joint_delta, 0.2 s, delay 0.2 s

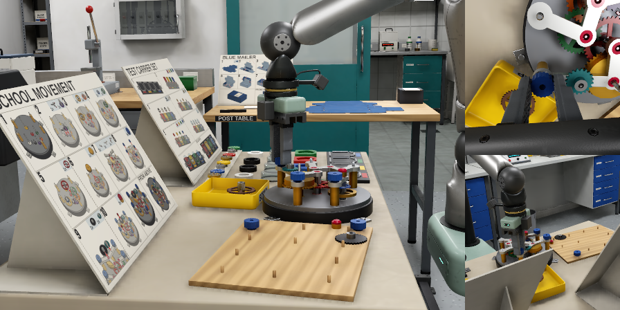R joints -59 15 -47 106 12 64 155, 463 147 90, 0 0 -100, -55 84 0, 24. Torso joints 385. Base. Camera 410 1383 337, 12 -97 -19, -99 -12 -2

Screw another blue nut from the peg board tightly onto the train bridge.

R473508466500513502564510 B500500500
